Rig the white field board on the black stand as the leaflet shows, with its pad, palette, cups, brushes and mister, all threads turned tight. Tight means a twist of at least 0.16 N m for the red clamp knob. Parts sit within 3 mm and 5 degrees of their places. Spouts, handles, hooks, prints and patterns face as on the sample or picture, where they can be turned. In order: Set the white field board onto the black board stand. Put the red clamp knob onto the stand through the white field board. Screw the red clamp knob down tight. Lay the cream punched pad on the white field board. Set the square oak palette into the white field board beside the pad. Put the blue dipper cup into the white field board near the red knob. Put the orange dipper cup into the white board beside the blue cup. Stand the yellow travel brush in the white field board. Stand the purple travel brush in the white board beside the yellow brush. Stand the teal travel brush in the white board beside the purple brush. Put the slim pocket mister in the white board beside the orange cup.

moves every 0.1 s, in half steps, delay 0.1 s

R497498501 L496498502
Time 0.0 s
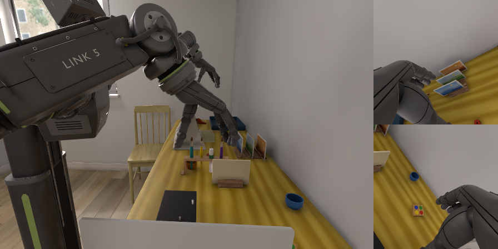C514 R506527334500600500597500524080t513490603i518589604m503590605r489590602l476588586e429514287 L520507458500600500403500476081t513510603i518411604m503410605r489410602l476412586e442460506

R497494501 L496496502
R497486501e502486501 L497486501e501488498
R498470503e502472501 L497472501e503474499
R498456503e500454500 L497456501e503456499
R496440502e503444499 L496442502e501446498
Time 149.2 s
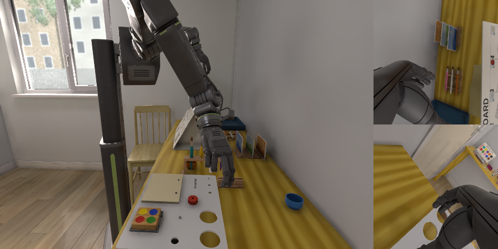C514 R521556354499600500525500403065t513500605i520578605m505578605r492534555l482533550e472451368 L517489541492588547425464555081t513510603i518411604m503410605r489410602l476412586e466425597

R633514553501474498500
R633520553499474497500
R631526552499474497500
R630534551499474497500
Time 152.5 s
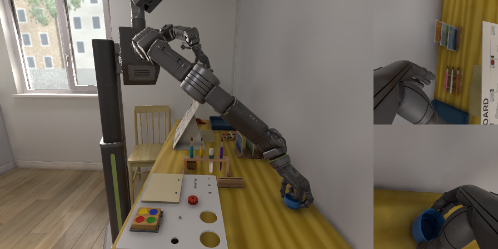C514 R583593378500600500566500425046t513508605i520566606m505566605r492534555l482533550e507503393 L517489541492588547425464555081t513510603i518411604m503410605r489410602l476412586e466425597

Rt501513499i499493499m500493499l501501498
Ri499492499r500500498l501501498
Rr500500498l500500498
R500498500t501513499m500493498r500500498l500500498
hold
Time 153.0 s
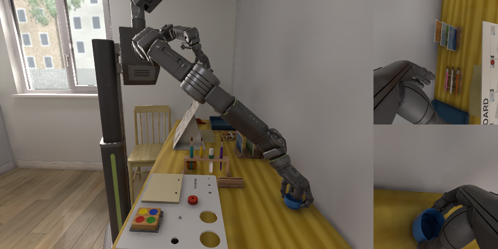C514 R583593378500600500566500425044t513509605i520566606m505565606r492534551l482534546e507503393 L517489541492588547425464555081t513510603i518411604m503410605r489410602l476412586e466425597

Ri500493499r500500498l500500498
hold
hold
R497490501r500501499l500501499
R494480501
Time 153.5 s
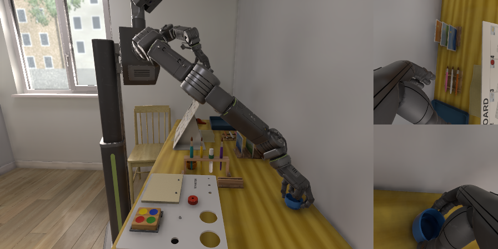C514 R584593378500600500566500425044t513508605i520565605m505565605r492534549l482534544e507503394 L517489541492588547425464555081t513510603i518411604m503410605r489410602l476412586e466425597

R489458498500496500500
R480438494500488500500
R465414484500478500500m500494499r500501499l500501499
R448398477500468500500
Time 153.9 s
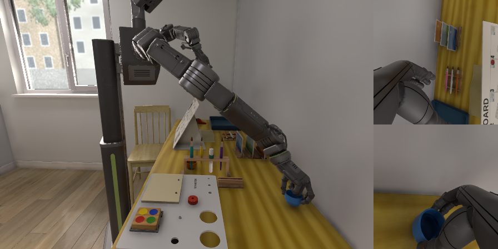C514 R583588377500600500568500427044t513508605i520565605m505565605r492534548l482535543e505499389 L517489541492588547425464555081t513510603i518411604m503410605r489410602l476412586e466425597

R429394469502462501500
R416396463502458501500
R402408456502456501500
R393420452502456501500
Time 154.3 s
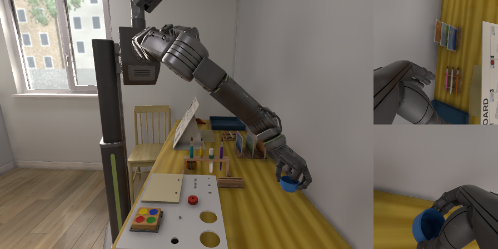C514 R574572373501600500580499440044t513508605i520566605m505565605r492535547l481536543e494483376 L517489541492588547425464555081t513510603i518411604m503410605r489410602l476412586e466425597

R383434448500454500500
R378446445500456500500e420396475
R373458441501454503500
R368472438501456503500
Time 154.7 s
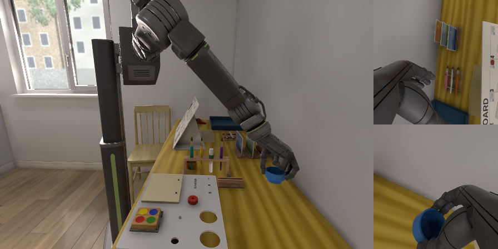C514 R557561364501600499592498462044t513508605i520566605m505565605r492535547l481536543e482464369 L517489541492588547425464555081t513510603i518411604m503410605r489410602l476412586e466425597

R365484436501456503500
R364498437502456501500
R364516440503456502500
R368530442503456502500
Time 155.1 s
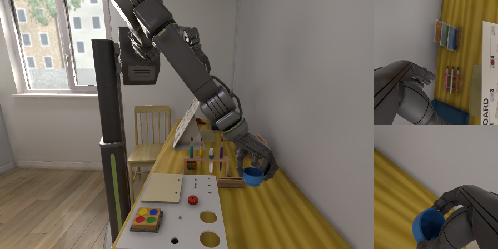C514 R537557354501600499599499485044t513508605i520566605m505565605r492535547l481536543e467457367 L517489541492588547425464555081t513510603i518411604m503410605r489410602l476412586e466425597

R377544446501456503500
R391552453499460502500
R415548465500468500500
R439538473500476500500
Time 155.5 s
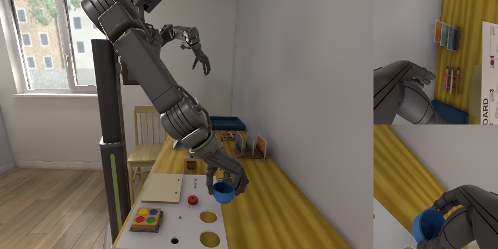C514 R518563345501600500600499509044t513508605i520566605m505565605r492535547l481536543e455462366 L517489541492588547425464555081t513510603i518411604m503410605r489410602l476412586e466425597

R464522485
R481510492499492502500
hold
hold
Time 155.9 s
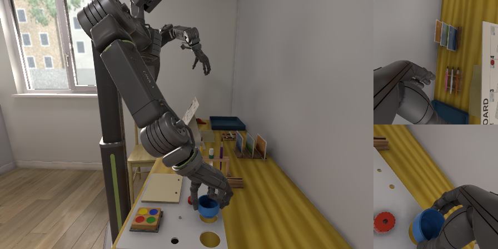C514 R510568341501600500598499519044t513508605i520566605m505565605r492535547l481536543e453467366 L517489541492588547425464555081t513510603i518411604m503410605r489410602l476412586e466425597

R499498502500500500500
hold
hold
R499500502
R501504503
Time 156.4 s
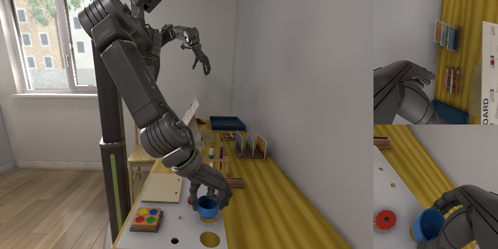C514 R510568341500600500598500520044t513508605i520566605m505565605r492535547l481536543e453467366 L517489541492588547425464555081t513510603i518411604m503410605r489410602l476412586e466425597

R503510502
R503514502
R502518501
R499520502
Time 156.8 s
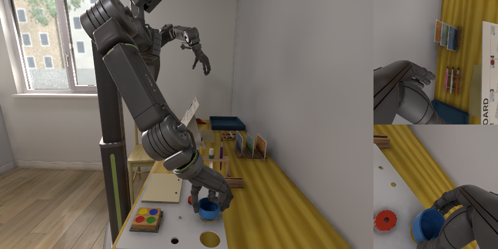C514 R511570341500600500598500520044t513508605i520566605m505565605r492535547l481536543e454469366 L517489541492588547425464555081t513510603i518411604m503410605r489410602l476412586e466425597

R499518502
R499512502
R499506502
hold
